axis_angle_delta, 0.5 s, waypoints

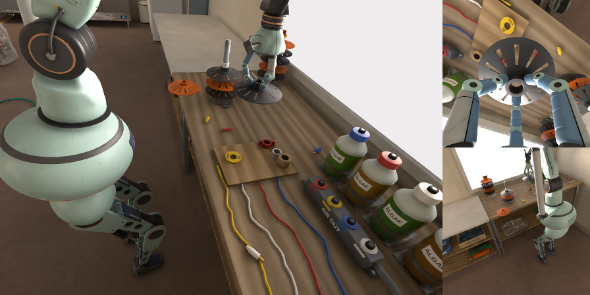R 448 -158 1041, 0 -1 -100, 26 97 -1, 32, tips 0 -24 146, 21 12 146, -21 12 146. Base. Camera 6 -614 1324, 44 60 -67, 85 -51 10

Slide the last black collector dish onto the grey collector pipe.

position: 4.4 18.5 6.7; rotation: 0.93 -0.38 -0.01 0.7; gripper: 1.8; thumb: 0.0 1.0 -0.4; index: -1.5 -0.7 -0.7; middle: 1.5 -0.8 -0.7
base: 0.0 0.0 0.0
